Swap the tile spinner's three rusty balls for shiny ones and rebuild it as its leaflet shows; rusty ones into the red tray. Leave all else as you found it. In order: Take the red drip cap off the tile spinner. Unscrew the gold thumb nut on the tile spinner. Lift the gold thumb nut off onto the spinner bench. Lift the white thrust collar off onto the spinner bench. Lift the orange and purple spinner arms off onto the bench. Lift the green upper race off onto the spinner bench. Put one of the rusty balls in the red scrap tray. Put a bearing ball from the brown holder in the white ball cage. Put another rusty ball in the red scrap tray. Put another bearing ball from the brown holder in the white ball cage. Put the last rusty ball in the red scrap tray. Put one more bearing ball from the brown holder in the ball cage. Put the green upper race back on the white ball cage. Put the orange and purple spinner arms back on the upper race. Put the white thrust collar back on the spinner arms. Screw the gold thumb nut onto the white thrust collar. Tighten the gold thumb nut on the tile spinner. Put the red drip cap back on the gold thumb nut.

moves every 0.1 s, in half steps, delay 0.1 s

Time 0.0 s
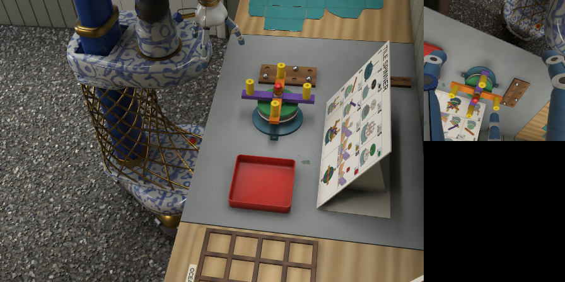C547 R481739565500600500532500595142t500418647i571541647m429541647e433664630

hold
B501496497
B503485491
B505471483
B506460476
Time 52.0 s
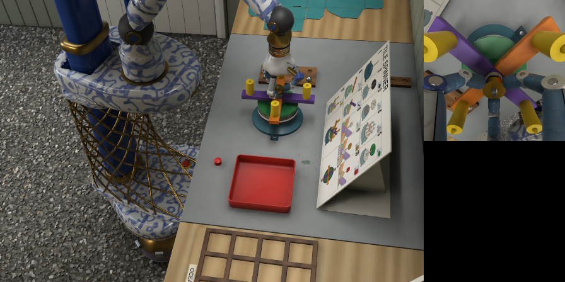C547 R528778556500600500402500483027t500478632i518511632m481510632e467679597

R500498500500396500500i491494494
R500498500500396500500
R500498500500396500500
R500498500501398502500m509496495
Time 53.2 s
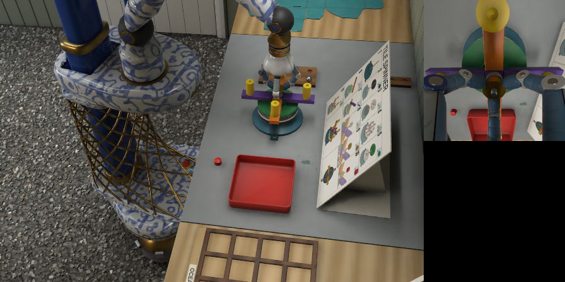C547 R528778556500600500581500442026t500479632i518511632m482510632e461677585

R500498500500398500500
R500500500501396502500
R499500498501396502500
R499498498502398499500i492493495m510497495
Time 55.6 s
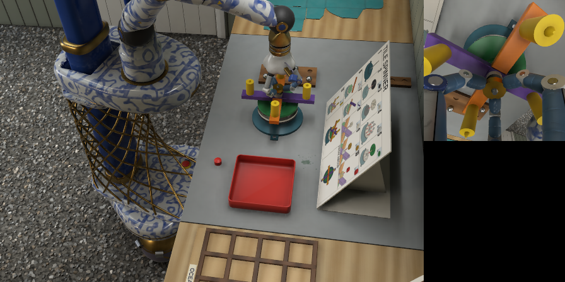C547 R528777556500600500401500517026t500479631i518510632m483511632e452683561

R500454500e484496494
R499436498500510500500
R495430496500520500500
R481440487500528500500
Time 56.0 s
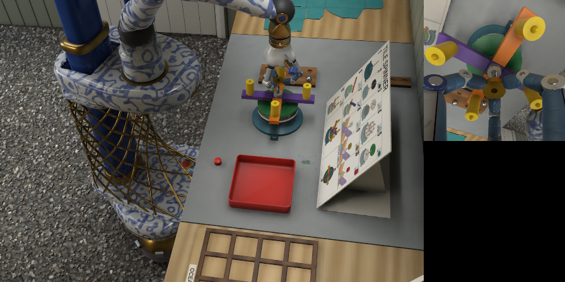C547 R527768556500600500402500520026t500479631i518510632m482511631e450682561

R461454474500534500500
R440474462500536500500
R426492455501536502500
R418500451501538502500
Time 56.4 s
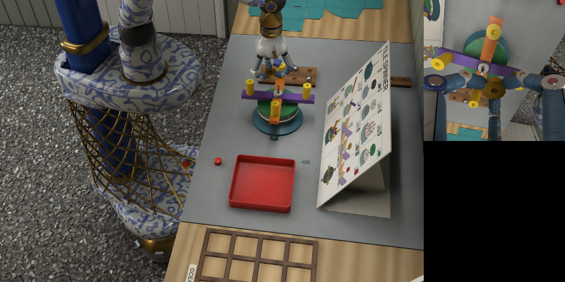C547 R519758551501600499410501543026t500479631i518510632m482511631e441675567

R418500451500538500500
R422502453500536500500
R426506455501536502500
R434516459501536502500
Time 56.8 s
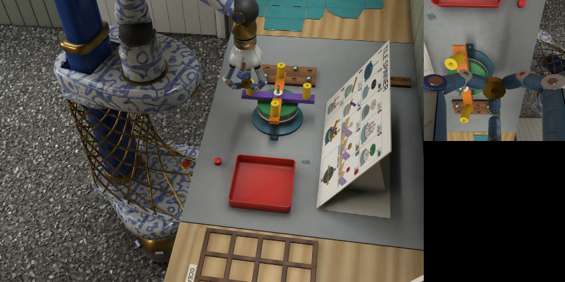C547 R502758541501600500425501567026t500479631i518510632m482511631e431670573

R441526463500536503500
R452538471498536501500
R461548476498536501500
R470560482500536500500
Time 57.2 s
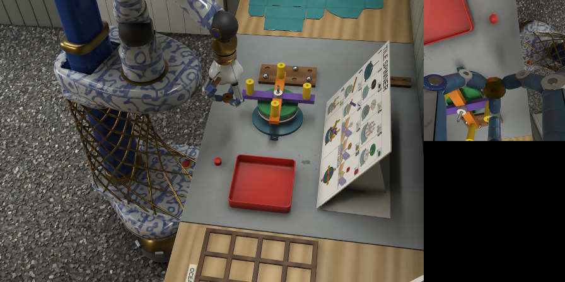C547 R489764532500600500447500584026t500479631i518510632m482510631e427669575

R481570487500536500500
R490580493498536501500
R494588499498536501500
R498592501500536500500
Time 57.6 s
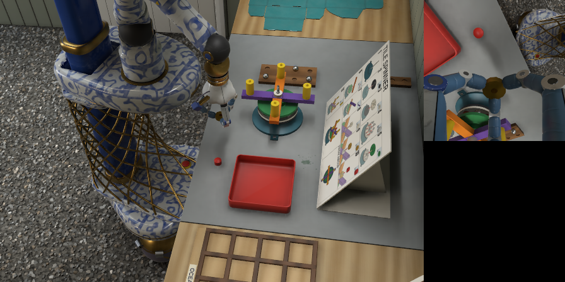C547 R484780529500600500472500596026t500479631i518510632m482510631e429672569

R500590500499536498500
R500578500497530500500
R501562502497524500500
R501544502
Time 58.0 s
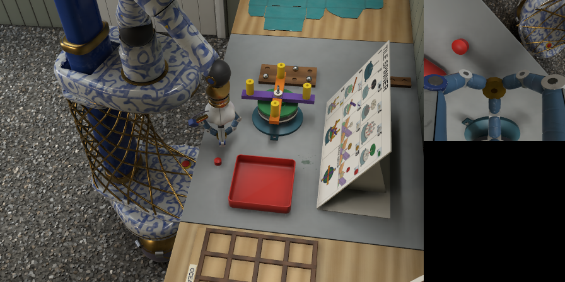C547 R484799529500600501498499600026t500479631i518510632m482510631e435678559

R500528500500504500500
R500514500
hold
hold
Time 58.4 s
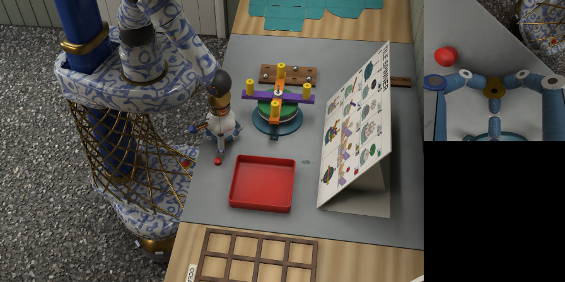C547 R484806530500600501504499600026t500479631i518510632m482510631e438681556

hold
Rt500503498i494497497m505497497
Rt500501500i499500500m501500500
R499500498500502500500t500499500i501500500m499500500
Rt500498500i501501500m499501500
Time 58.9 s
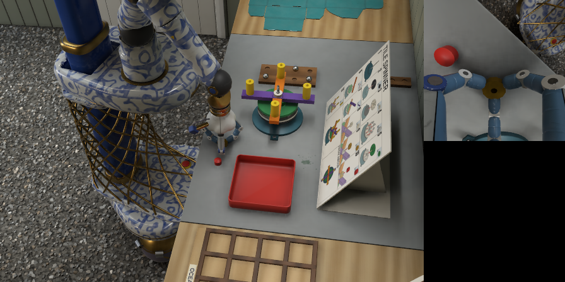C547 R484806530500600500504500600027t500478631i518511632m482511632e438681556

Rt500498499i502501499m499501499
R500494500500502500500t500497499i502501499m498501499
R500474500500504500500t500496500i504502500m496503500
R500448500500506500500t500497501m496502501
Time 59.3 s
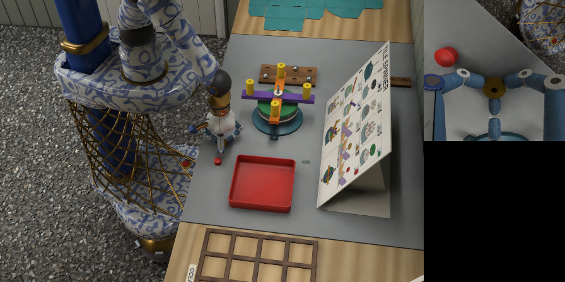C547 R484806529500600500505500600032t500476631i520512632m480512631e438681556

R500420500500514500500
R500402500500522500500t500499501
R501394502500526500500
R504394502501528502500
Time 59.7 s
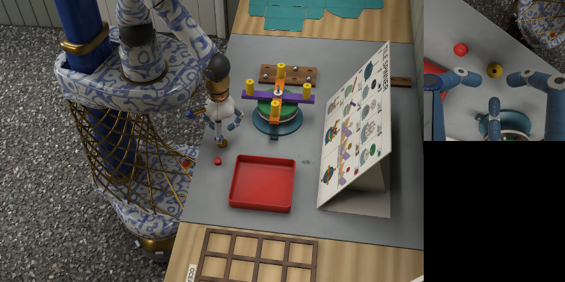C547 R484790529500600499515501599039t500472632i524514632m476514632e433674566

R517396507501532502500
R532402517503534500500
R551420530502536499500
R568442540500536500500
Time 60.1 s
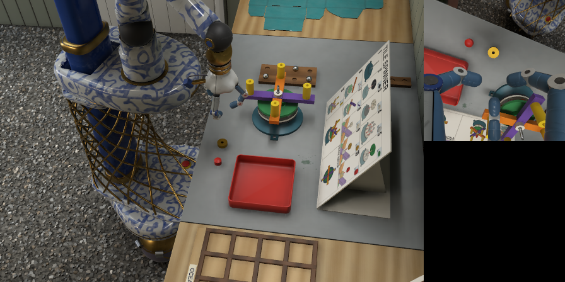C547 R487767532500600500538500593039t500472632i524514632m476514632e431668578

R584466548501534502500
R592484552501530502500
R593496554502528499500
R593500557500528497500
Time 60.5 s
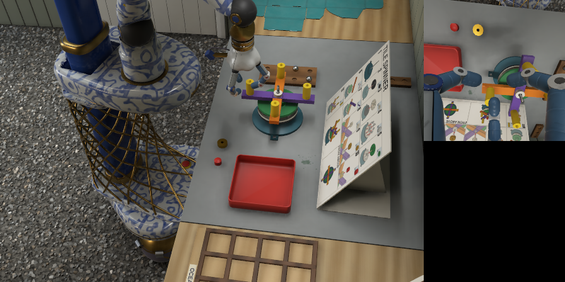C547 R504758542499600500560501580039t500472632i524514632m476514632e437669579

R589510555499530498500
R582522549500530500500
R559538534502526499500
R530548518500520497500
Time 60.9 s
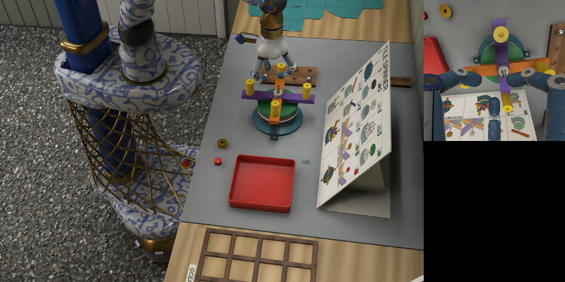C547 R524760554499600500576501564039t500472632i524514632m476514632e449674575

R509532506500512497500
hold
R499502498499500498500
hold
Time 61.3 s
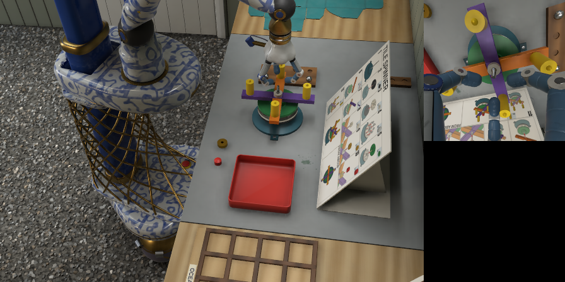C547 R528767556500600501583500556039t500472632i524514632m476514632e453676574

hold
R499520498e503506488
R499542498
R502554499
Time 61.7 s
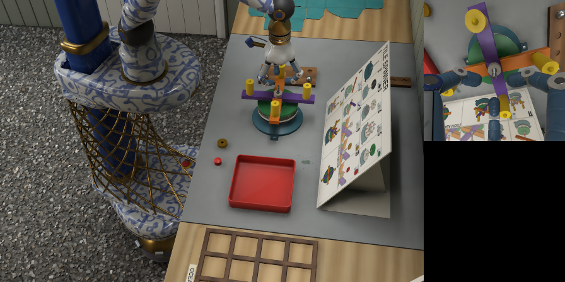C547 R527769556500600500582500557039t500472632i524514632m476514632e453677573

R501556502
R500546500
R499532498
R500514500
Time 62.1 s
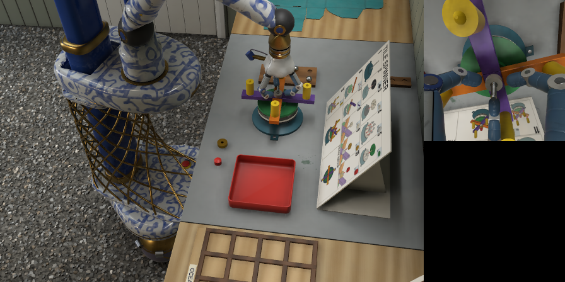C547 R528780556500600500582500557039t500472632i524514632m476514632e457680570

R500504500
hold
hold
Ri501500501
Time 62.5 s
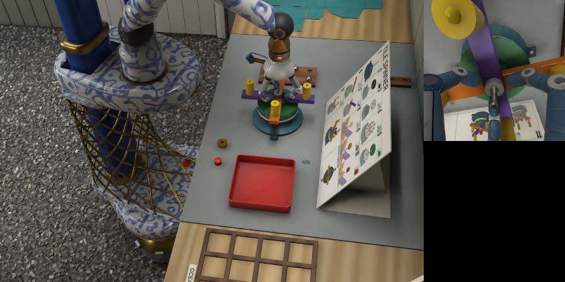C547 R528782556500600500582500557039t500472632i524514632m476514632e457680570

Rt500504500i498499500m502499500
Rt500506500i496498500m504498500
hold
Rt500503500i496498500m504498500
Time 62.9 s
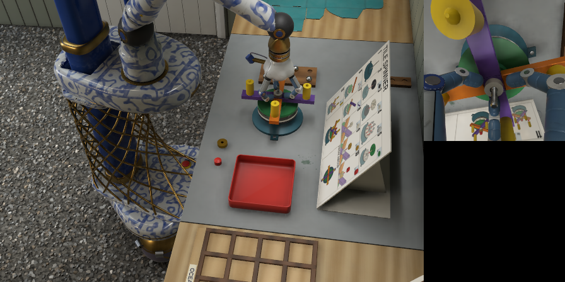C547 R528782556500600500582500557035t500475632i522513632m478513632e457680570

Rt500503500i496498500m504498500
Ri496498500m504498500
Rt500503500i496498500m504498500
Rt500503500i496498500m504498500
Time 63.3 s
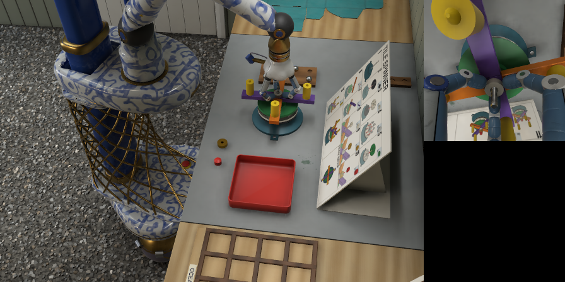C547 R528782556500600500582500557025t500479632i518511632m482510632e457680570

Rt500499500i501500500m499500500
Rt500502498i496497497m504497497
Rt500506496i491495494m509495494
Rt500509495i488493492m512493492
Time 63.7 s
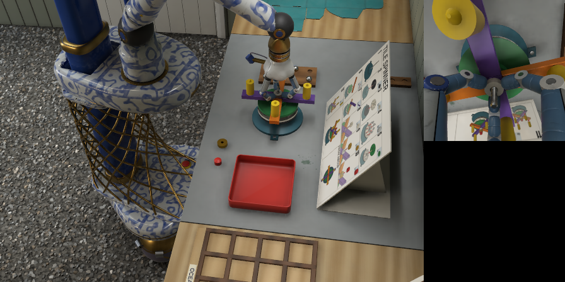C547 R528782556500600500582500557022t500480632i516509632m484509632e457680570

hold
hold
R500478500
R500456500t500508495
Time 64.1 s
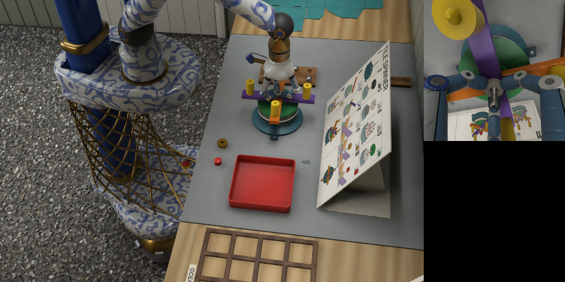C547 R528782556500600500582500557020t500481632i515509631m485509631e457680570

R500442500m511494492
R499436498
R495424506
R487420517
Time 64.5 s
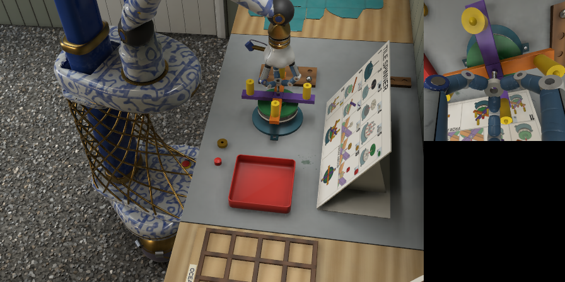C547 R527769556500600500582500557020t500481631i515509631m485509631e453677573

R468444545
R449474569
R438490582
R438498584
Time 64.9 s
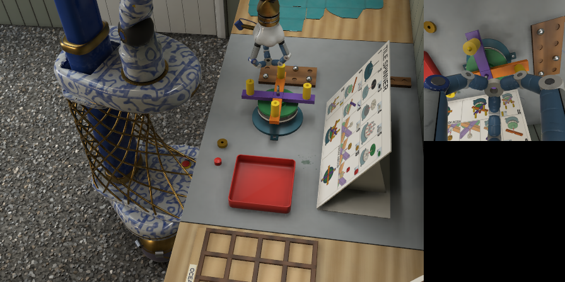C547 R519758568501600499582500557020t500481631i515509631m485509631e445670582

R438502584
R439508583
R441524579
R445542574
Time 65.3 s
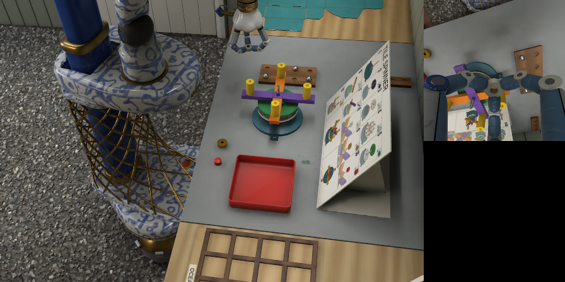C547 R506759586501600499582500557020t500481631i515509631m485509631e433665598

R456566559
R469584539
R482596520
R491602509
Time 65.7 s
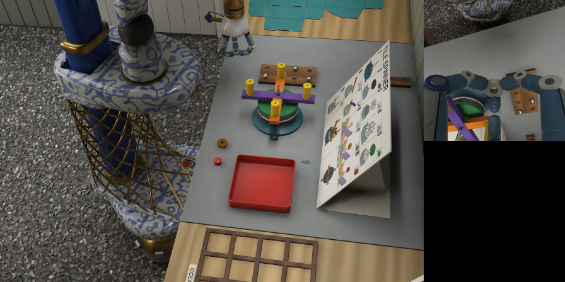C547 R497775597500600499582500557020t500482631i515509631m485509631e430664602

R498604501
R500600500
R498586501
R500566500
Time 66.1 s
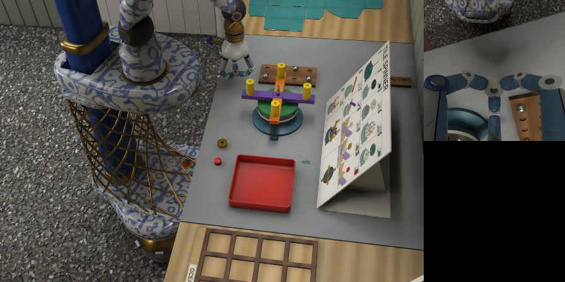C547 R497798598499600500582501557020t500482631i515509631m485509631e446669590

R500546500
R499530498
R499514498
hold
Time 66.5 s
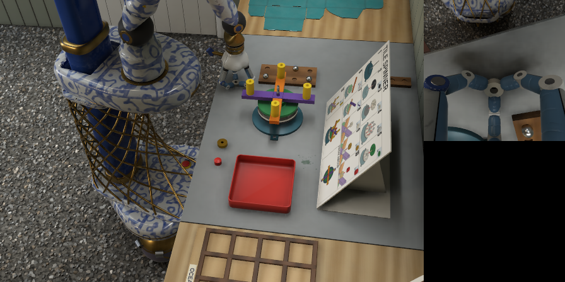C547 R496807598500600500582500557020t500482631i515509631m485509631e456674587

hold
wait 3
R503498500
hold
hold
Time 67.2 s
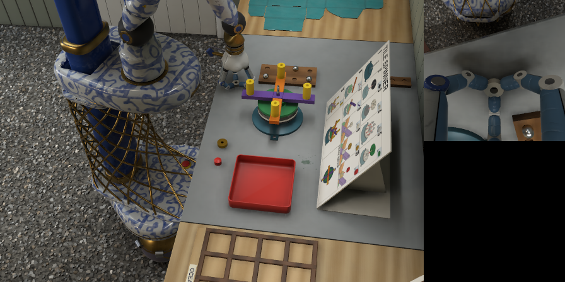C547 R497807598500600500582500557020t500482631i515509631m485509631e457674587

R499500498
Ri488494492
Rt500504498i494497497m506497497
Rt500499500i499500500m501500500
Ri501500500m499500500
R500500500500502500500t500498500i501501500m499501500
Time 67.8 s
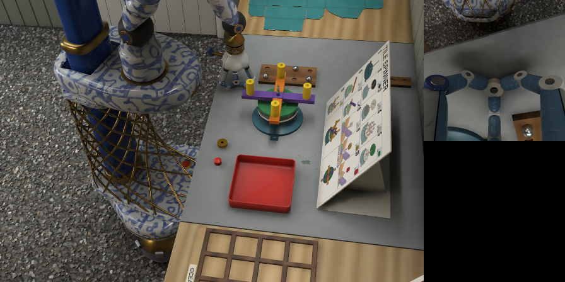C547 R497807598500600500582500557021t500481632i516509632m484509632e457674587

Ri502501499m498501499
R500500500500502500500t500497499i502501499m498501499
R500486500t500494500i506503500m494503500
R500460500500498500500i505503501m495503501
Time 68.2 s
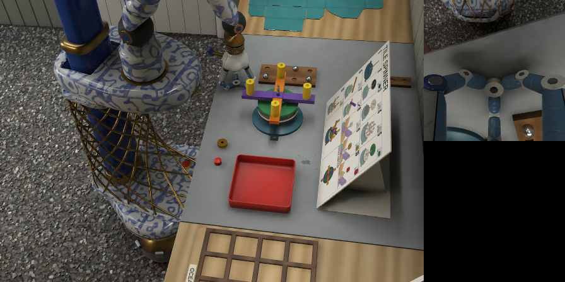C547 R497807598500600500583500556026t500478632i518510631m482510631e457674587

R500432497t500497501
R500410497t500499501i502501501m498501501
R502398499
R500396500
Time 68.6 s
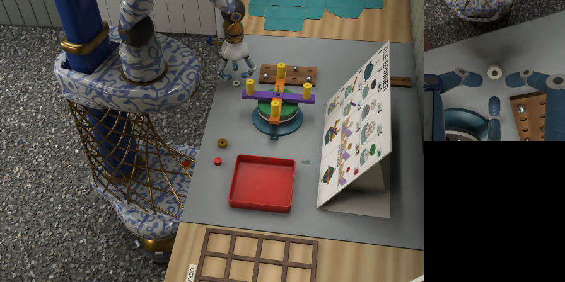C547 R497793598500600499583500556036t500473632i523513632m478513632e444668591

R500394500
R501394502
R503404500
R502422499
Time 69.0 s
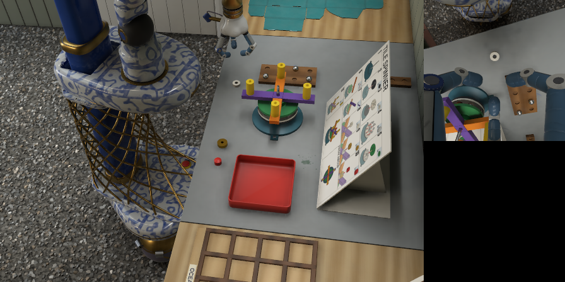C547 R497770598501600499582500557037t500473633i523513633m477513632e427664605

R502448499
R500476500
hold
hold
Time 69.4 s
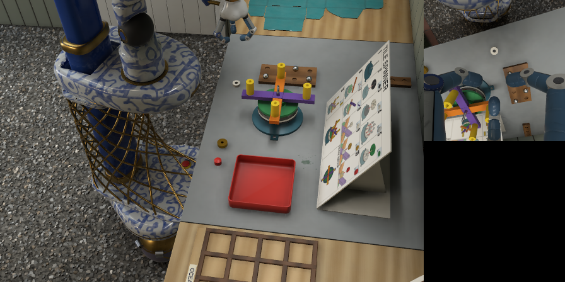C547 R497758598500600500582500557037t500473633i523513633m477513632e422664610

hold
hold
Rt500498502i502502502m498502502
Rt500486510i512507510m488507510
Rt500468516i529517516m471517516
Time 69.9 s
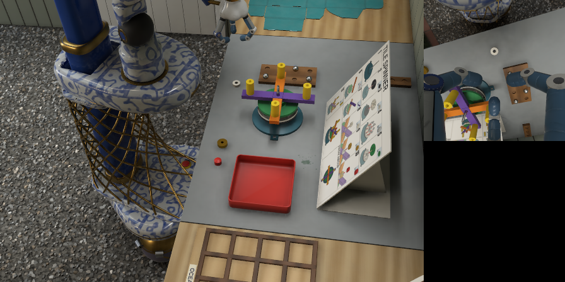C547 R497758598500600500582500557040t500472634i524514634m476514634e422664610

Rt500456512i539522512m461522512
Rt500461504i534520504m465520504
Rt500476498i521512498m478512498
hold
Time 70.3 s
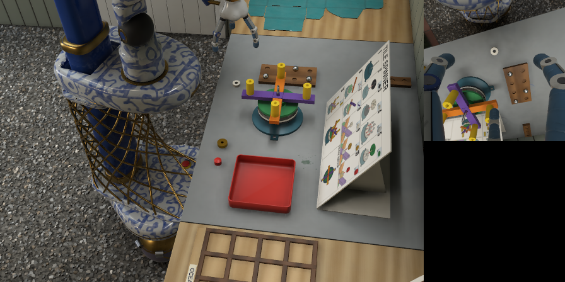C547 R497758598500600500582500557135t500424649i565538648m435538648e422664610

Rm497502499
hold
R506500488t500508500i496497500m505498500
R518500470t500513500i491495500m510494500
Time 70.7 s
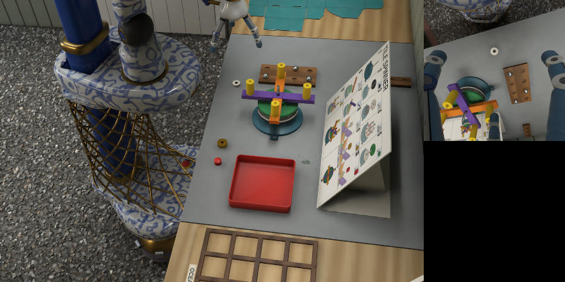C547 R497758598500600500582500557142t500419647i570540647m429541647e422664610

R531500448i490494500m510494500
R541500431t500508499i491495499m509495499
R549500421t500505499i491495499m509495499
R551500417t500505500i490495500m509495500
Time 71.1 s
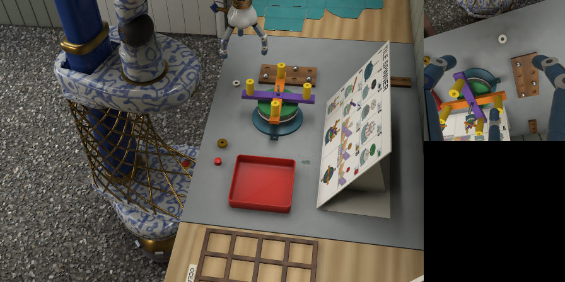C547 R504758586499600500582500557118t500433647i558533647m442533647e429664602

R551500417t500505500i489494500m510494500e543518430
R549500418t500507500i489494500m511494500
R551500417t500508500i491495500m509495500
R552502418t500508500i496497500m504497500
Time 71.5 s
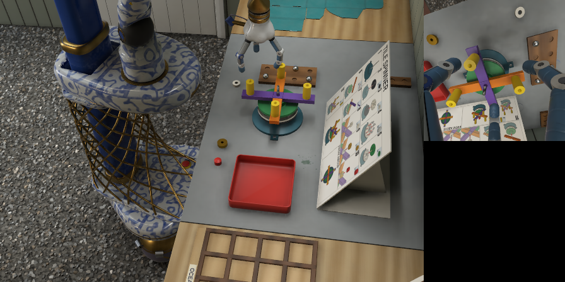C547 R515758568499600500583500556094t500440646i545526646m454527647e439668586

R543512430t500508500i498498500m503498500
R530522449t500504500i499500500m501500500
R519522472t500501500i493496499m508496499
R507512490499498498500t500501500i499500500m501500500
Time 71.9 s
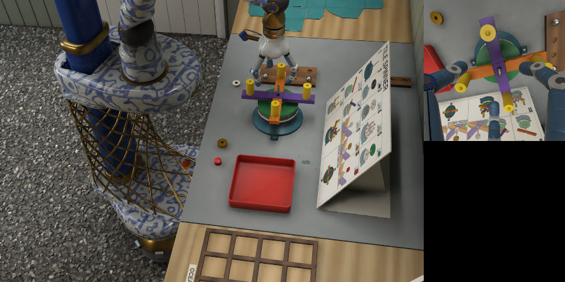C547 R524761554499600500583500556084t500448647i542524647m458525647e448674575

R502502499t500504500i496498500m504498500
Ri503501500m497501500
Ri502501500m498501500
R500516500t500504500i497498500m503498500
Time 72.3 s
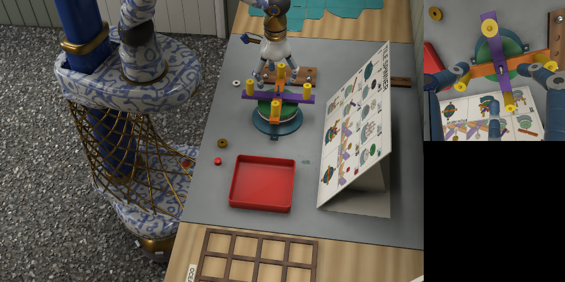C547 R524762554500600500582500557078t500451647i540523646m460523646e449675574

R500542500t500505500
R500562500t500505500
R499570498i497499500m503498500
R499564498t500508499i490494498m510494498
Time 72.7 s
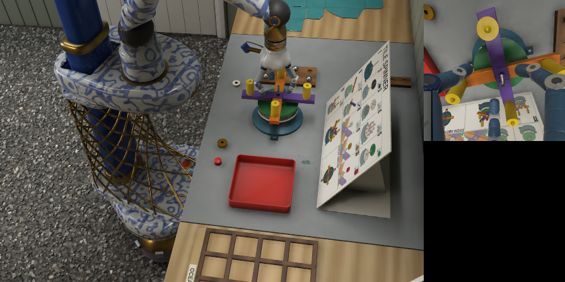C547 R524772554500600500582500557069t500457647i537521646m463521646e451677572

R500550500t500501500i500500501m500500501
R500532500i502501500m498501500
Ri505503501m495503501
hold
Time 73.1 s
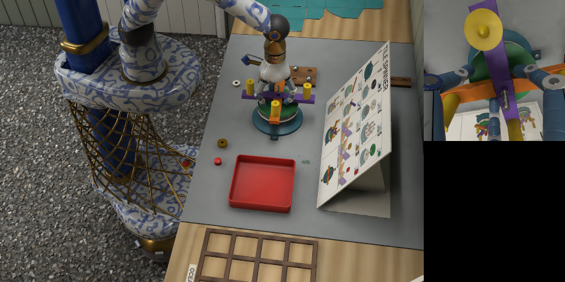C547 R524782554500600500582500557065t500459646i535520646m465520647e454680569

hold
R500500500
hold
hold
R498500501
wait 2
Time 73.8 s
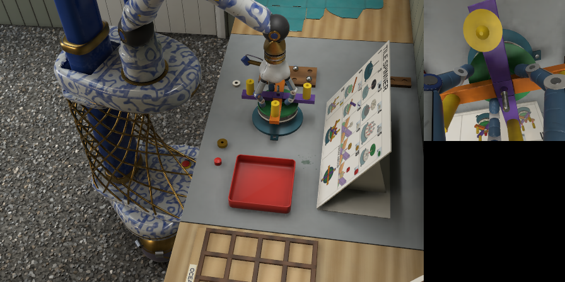C547 R524782554500600500582500557068t500458647i536521647m464521647e454679569

hold
Rt500505500i496497500m505497500
R499500498
Rt500505500i495497500
Rt500505500i495498500m505497500
